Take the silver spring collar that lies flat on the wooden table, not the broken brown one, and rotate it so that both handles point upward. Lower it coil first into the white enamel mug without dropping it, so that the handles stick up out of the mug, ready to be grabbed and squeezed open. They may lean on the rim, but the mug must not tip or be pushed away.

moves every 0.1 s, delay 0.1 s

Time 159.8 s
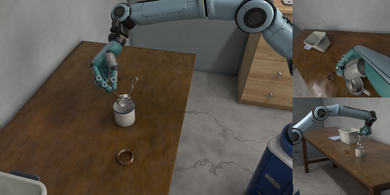C541 R468633424530561427406533488000t518549647i528561648m507564649r488551567l474550560e584574443

R502532500
R501530500
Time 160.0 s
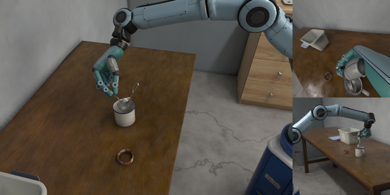C541 R469638424529565429405531490000t518549647i528561648m507564649r488551567l474550560e585574442

R500526500
R500522500
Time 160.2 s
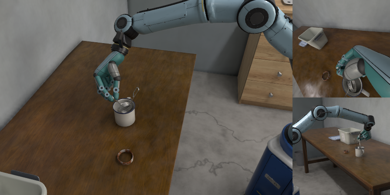C541 R469644424529565430405531490000t518549647i528561648m507564649r488551567l474550560e584575442

R500518500
R500513500t501513495
